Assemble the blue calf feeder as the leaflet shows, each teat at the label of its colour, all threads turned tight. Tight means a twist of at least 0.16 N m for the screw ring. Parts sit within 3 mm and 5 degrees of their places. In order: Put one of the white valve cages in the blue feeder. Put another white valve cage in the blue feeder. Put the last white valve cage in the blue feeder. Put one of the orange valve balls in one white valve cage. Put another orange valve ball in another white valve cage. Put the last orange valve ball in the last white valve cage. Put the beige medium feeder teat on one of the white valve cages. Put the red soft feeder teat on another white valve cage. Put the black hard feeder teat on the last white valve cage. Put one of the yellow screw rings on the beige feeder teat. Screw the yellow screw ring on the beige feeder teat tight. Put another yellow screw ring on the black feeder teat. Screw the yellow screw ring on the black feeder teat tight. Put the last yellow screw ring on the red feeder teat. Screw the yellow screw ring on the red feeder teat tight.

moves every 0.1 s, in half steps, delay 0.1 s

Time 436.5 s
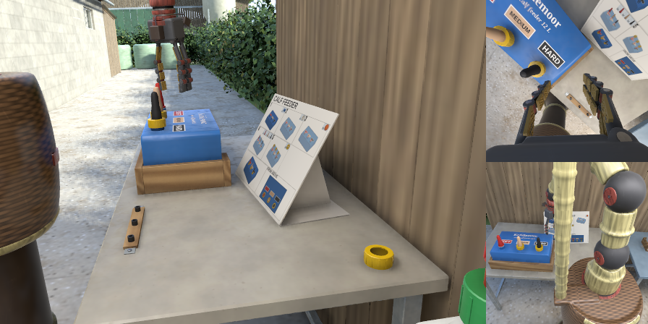C517 R455528536504600508584501445072e397380487

R586538409504528495500
R588538410504526495500
R590538410502524494500
R590540410502524494500
R590540410502524492500
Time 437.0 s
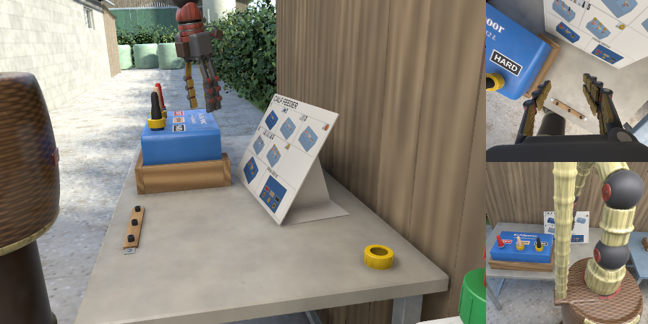C517 R478539513509599510569501427072e411386479

R588540410502522492500
R588538410502522492500
R590538410502522492500
R590538408502520492500
R588540408502520494500
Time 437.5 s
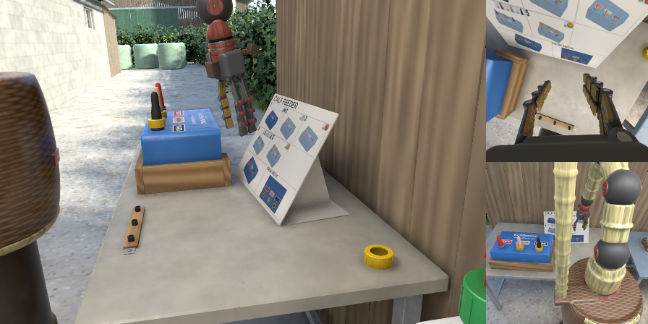C517 R501549490516598511553501415072e426397468

R588540410502518494500
R590540410502518492500
R590538410500516492500
R590538410500516492500
R589538412500516492500
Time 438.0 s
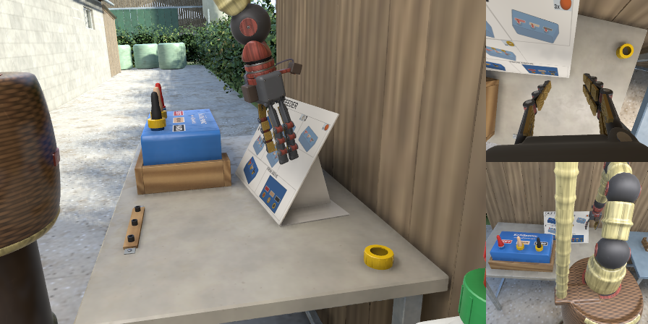C517 R524560466521597510539501408072e440410456

R589540412502514492500
R589540412500514492500
R587540411500514492500
R589538414500512492500
R589540414500512492500
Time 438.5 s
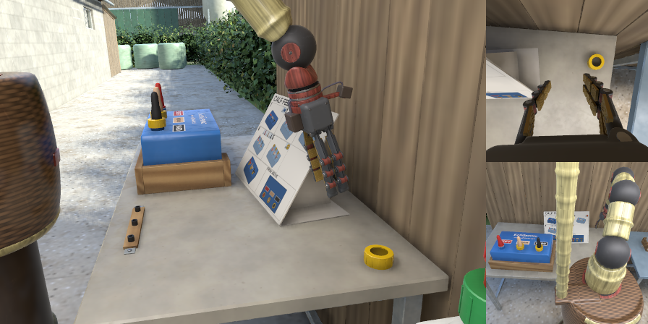C517 R547571443527596509528501404072e452429444

R586544415500510492500
R572550428500508492500
R554556447500506494500
R530552469500504494500
R512540487
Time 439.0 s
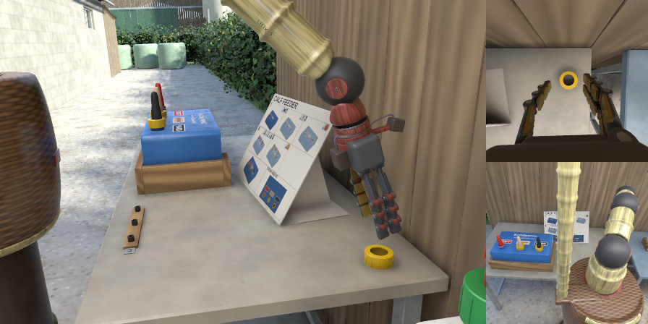C517 R566584424531595508521501402072e460453433

R502522499
R499508504
R497500503
hold
hold
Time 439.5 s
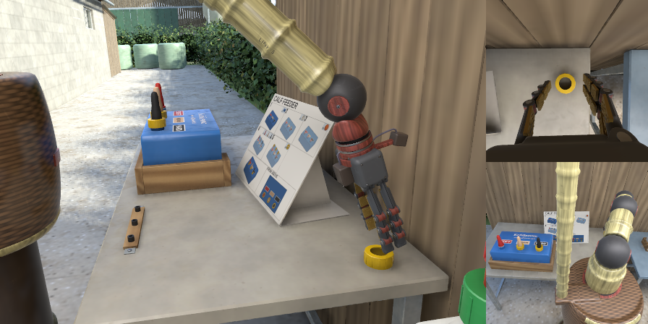C517 R567589423533594507520500402072e461460432

hold
hold
R496494505
R496494507
hold
hold
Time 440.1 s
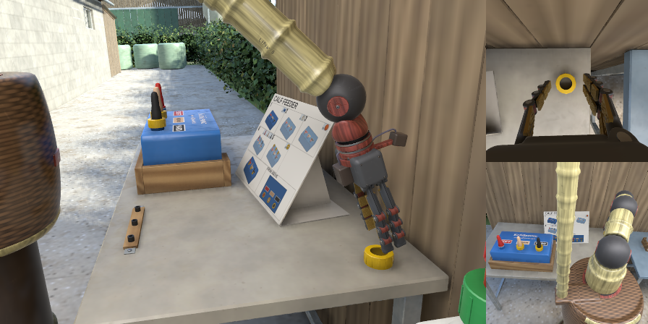C517 R567589424533594507520500402072e461460432

hold
hold
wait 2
R497512503
R497528503
R494544505
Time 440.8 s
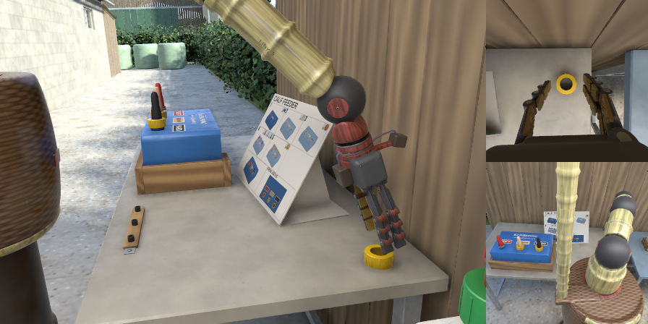C517 R567591424533594507520500402072e461461432

R497540503
R495532503
R498516501e489552503
R498504501
hold
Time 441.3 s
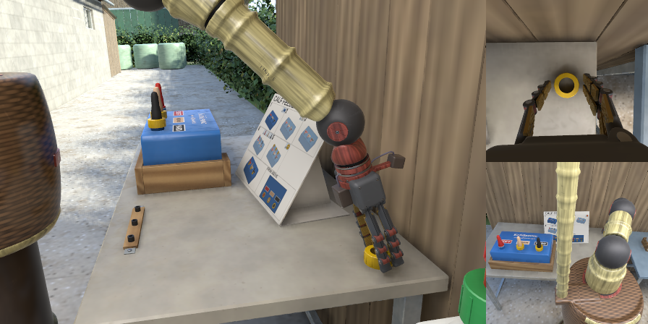C517 R567600424533594507520500402072e461471433

hold
R498496501500502500474
hold
hold
hold
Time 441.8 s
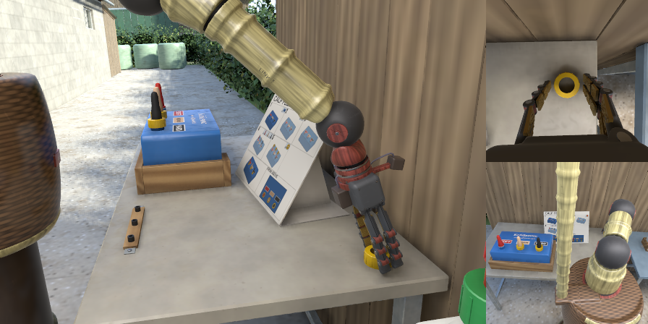C517 R567601424533594507520500402071e460473433

R496494501
hold
hold
hold
hold
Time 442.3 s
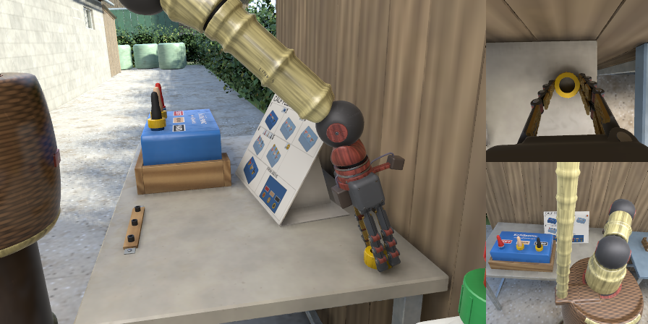C517 R567601424533594507520500402053e460473433

R498494501499500498504
hold
R495494503500498500500
hold
R496496501500500500500
hold
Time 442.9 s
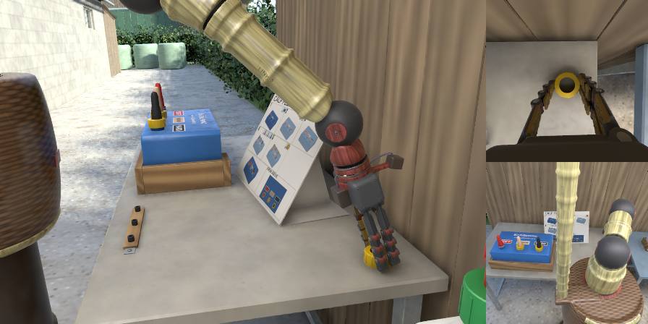C517 R567600424533594507520500402053e460472433

hold
R498494501
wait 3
R496472501
R495446503
R494412507500498500500
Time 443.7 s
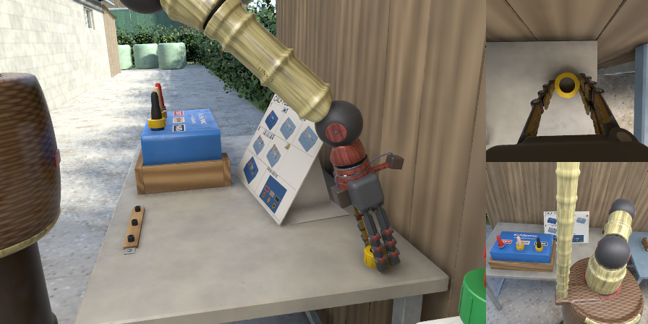C517 R567600424533594507520500402053e460471433

R487396515
R482378524500496500500
R473372534499494502500
R463374547501492502500
R454382561501490502500
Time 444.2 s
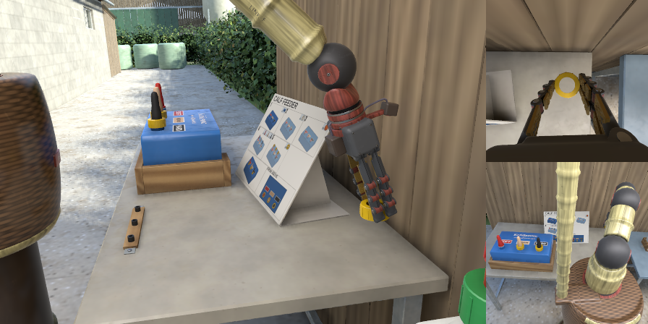C517 R564573429535594507522499403053e456444435

R444398575501488502500
R437410585499486502500
R430426594499486502500
R426438599501484502500
R422452606501482502500
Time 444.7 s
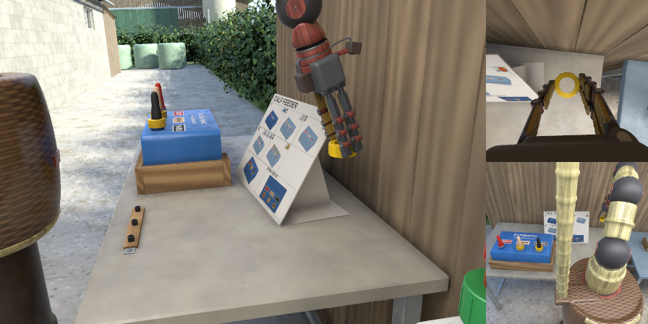C517 R550548448534594510532499405053e445417445

R421462610501480502500
R418472611501480502500
R416478611501478502500
R416480611501478502500
R418480611501478502500
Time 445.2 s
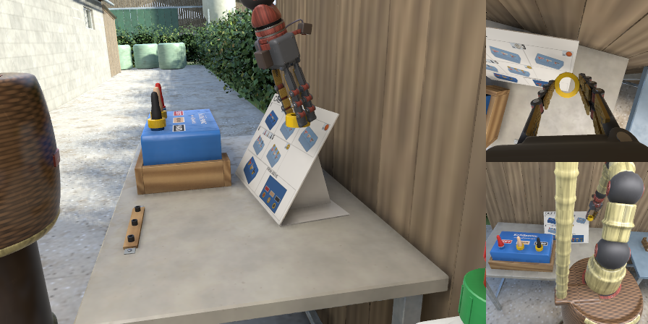C517 R531539476531594516547499412053e432402457

R419480609501478502500
R417482609502476501500
R419480609502474501500
R417480609501474502500
R419480609501474502500
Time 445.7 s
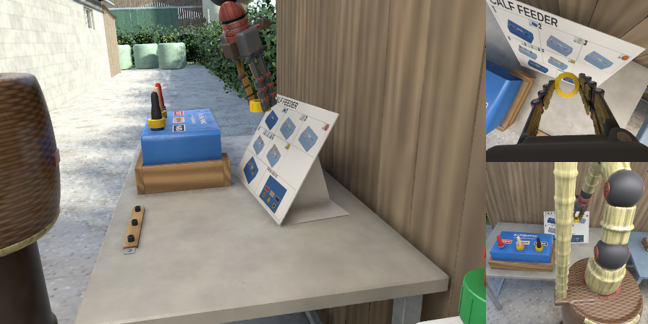C517 R511535505527594522564499423053e421394469

R419480609502474501500
R420480607502474501500
R418480607501474502500
R418480607501474502500
R418480607502474501500
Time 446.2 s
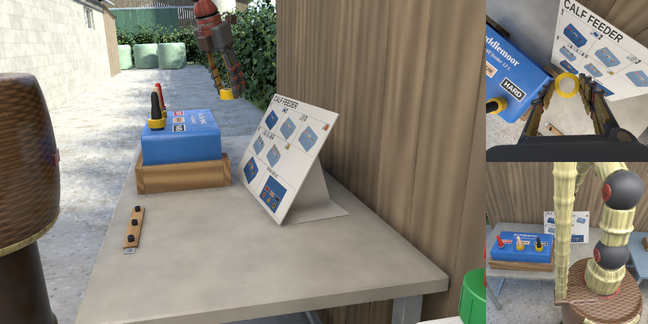C517 R490530534521594527580499440053e411389480

R420480607502474501500
R420478607502474501500
R420478607501474502500
R420480607501474502500
R419480609502474501500
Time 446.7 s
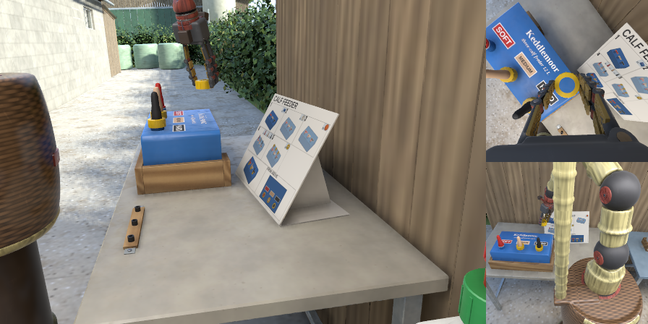C517 R470526562515594531591499459053e403387491

R419480609502474501500
R420480607502476501500
R420480607502476501500
R418482607502476501500
R420482605501478502500
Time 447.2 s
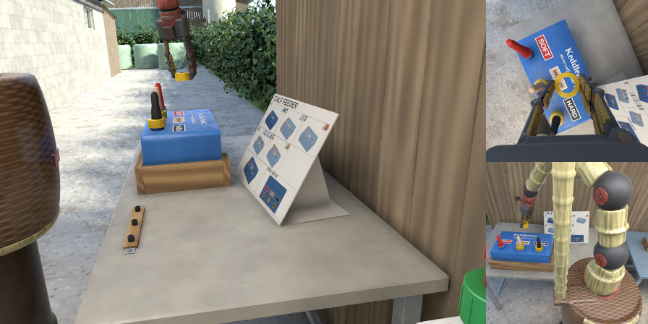C517 R450521591508594533598499480053e395389504

R427486595501482502500
R440490580502484501500
R455496558502488501500
R470498537502492501500
R485500516
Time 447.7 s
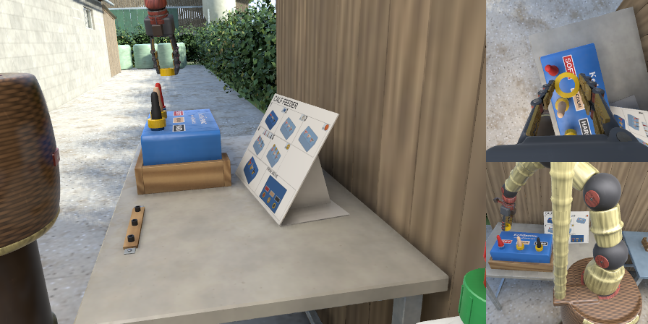C517 R433519615502594533600500496053e390393515

hold
hold
hold
R497496497
hold
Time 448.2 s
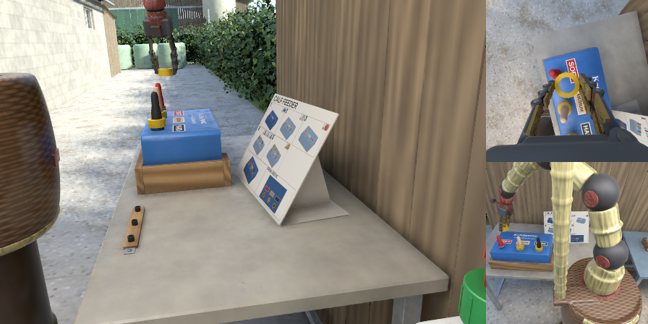C517 R432520617501594534600500498053e390394517

R497496495
R498496493
hold
hold
hold
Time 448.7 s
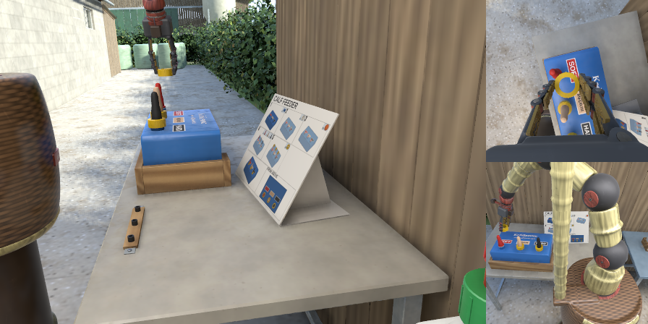C517 R431520617501594534600500498053e390394516

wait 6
R499496496
hold
R501494496
hold
hold
R491498503
R482502511
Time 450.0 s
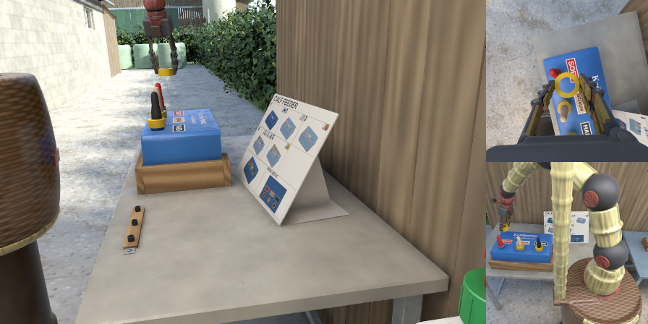C517 R432520617501594534600500498053e390394516

R474506517
R470510522
R470514522
R472516523
R474514517
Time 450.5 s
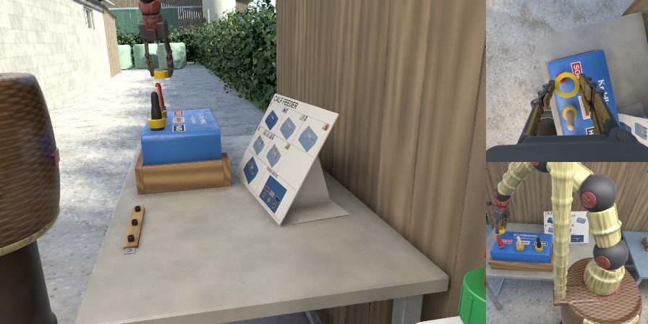C517 R426522622501594534600500497053e388396520

R479512513
R488512507
R494518500
R497532497
R499546496
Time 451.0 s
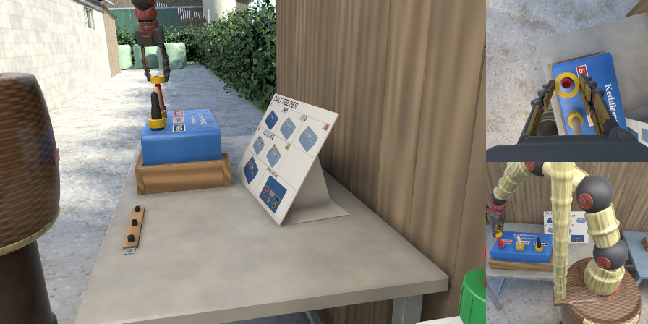C517 R422527626501594534600500497053e387399524

R499554498
R499556498
R499552498
R497548495
R497538495
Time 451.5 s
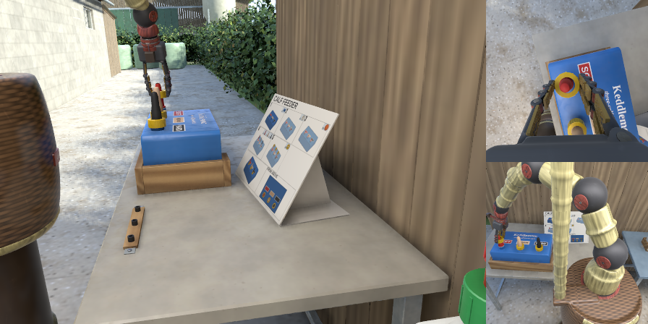C517 R422542626501594534600500498053e389408529

R497530495
R499522498
R499518498
R499514496
R499508496
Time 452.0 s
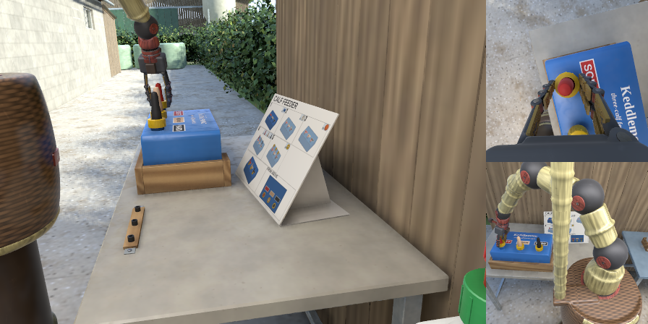C517 R422551626501594534600500498053e390413531

hold
R499506496
hold
hold
R499496498500500500500
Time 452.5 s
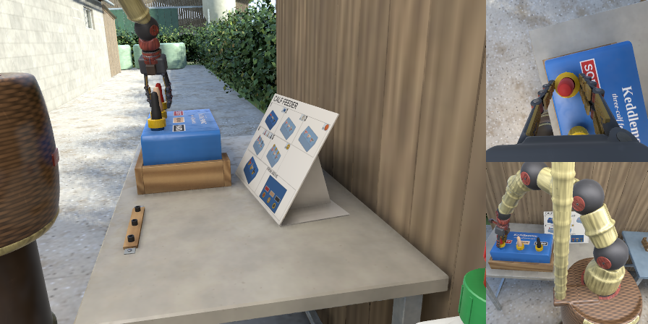C517 R422551626500594534600501498053e390414532

hold
hold
hold
hold
hold
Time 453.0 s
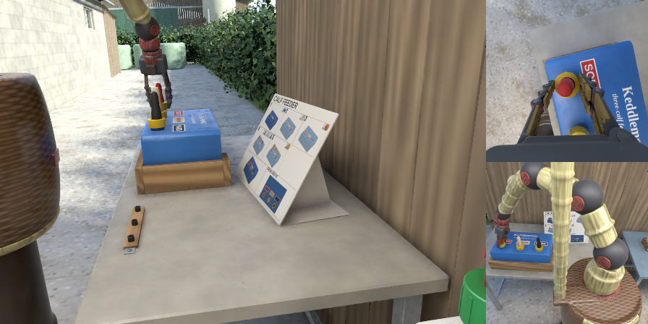C517 R422551626500594534600501498053e390414531

hold
hold
R499496496500500500516
hold
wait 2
R499494498
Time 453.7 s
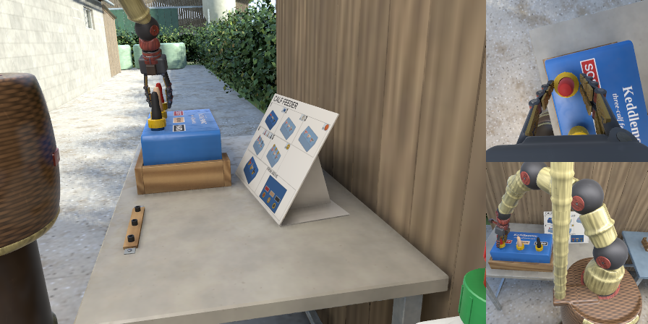C517 R422551626500594534600501498061e390414531

hold
hold
R499500498498500499500
R499504498492500498500
R498506499484498499500
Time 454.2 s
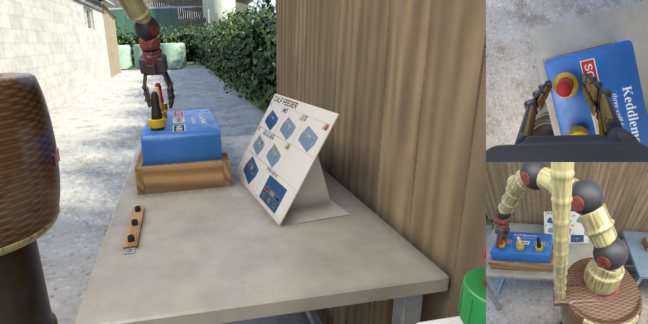C517 R422552626500594533600501498069e390414532

R498504501473498500500
R499502502467500498500
R502502501465500498500
R501500498471500500500
R499498498479498500494
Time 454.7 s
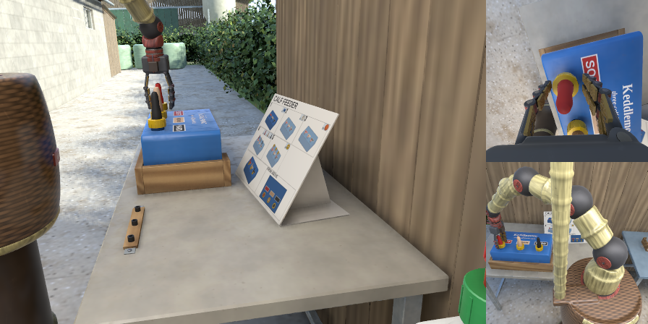C517 R422554627500600508600500498070e390421540

R497496495488470498500
R497494495494428498500
R499494498500398500500
R499496498501388502500
R499498496499388502500
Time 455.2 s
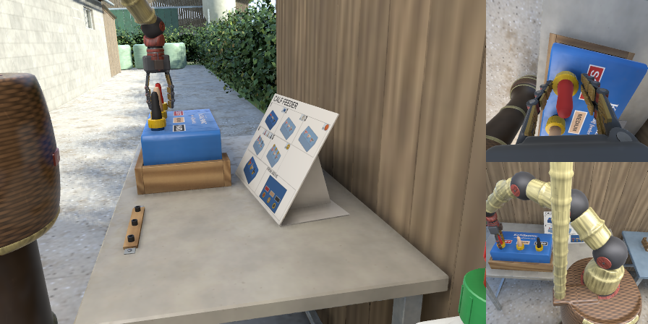C517 R422554627500600500587500550064e390426543

R499498498500388500500
R498496499500388500500
R499494498499388502500
R499494496499388502500
R499496496501386502500
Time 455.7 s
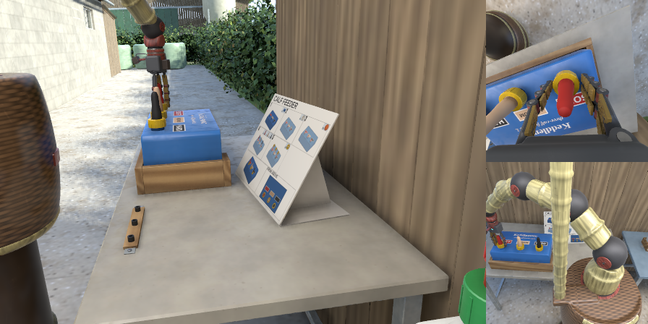C517 R422554627500600499503501600063e390426544

R499496496501386502500
R499496498500388500500
R499496498500388500500
R497496497500388500500
R499496498499388502500
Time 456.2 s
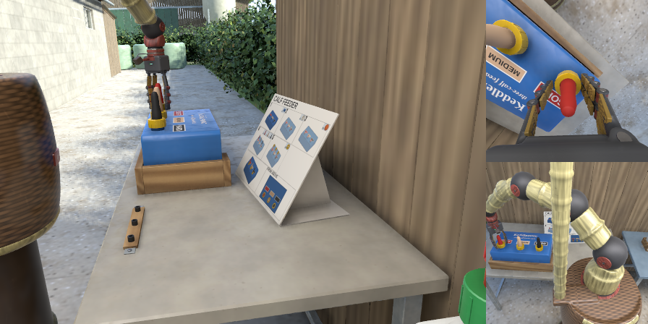C517 R422554627500600500416500555064e390426544

R499496498499388502500
R499496498501386502500
R499494496502386501500
R499494496500388500500
R497496497500388500500
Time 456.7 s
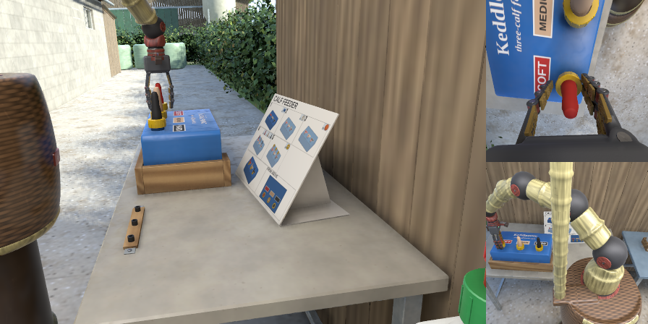C517 R422554626500600500409500458063e390426543

R497496497500388500500
R499496498499388502500
R499496498499388502500
R499496498501388502480
R499496498502414501500
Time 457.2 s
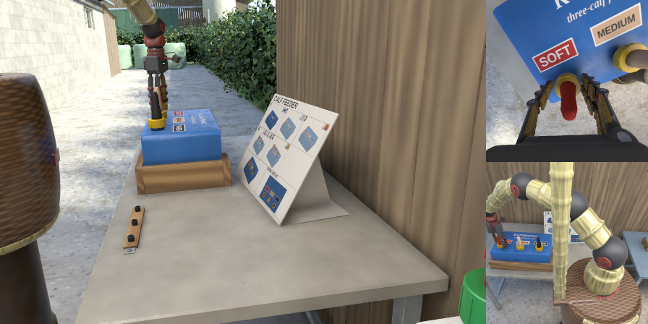C517 R422554627500600499488499401063e390426544

R499494496502458501500
R497496495500490500500
hold
hold
hold
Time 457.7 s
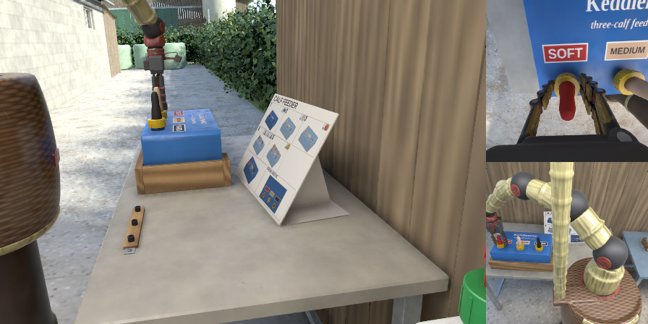C517 R422554627500600500517500401054e390426544

hold
hold
hold
R499496498501546498500
R499496498501592498500
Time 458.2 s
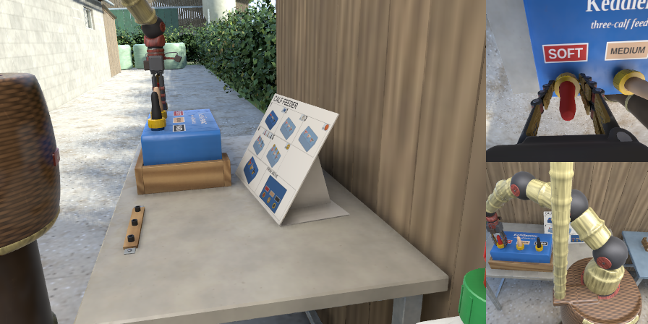C517 R422554627500600500514500401053e390426544

R499496498501614498500
R498496499501616498500
R498496499501616498500
R500496500501614498500
R499496502501614498500
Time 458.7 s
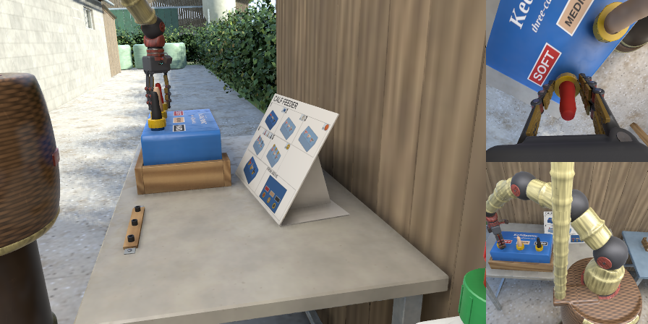C517 R422554626500600500423500436053e390426544

R501496502501616498500
R501496502501616496500
R504496501501616496500
R504496501501616496500
R506496502501616496500
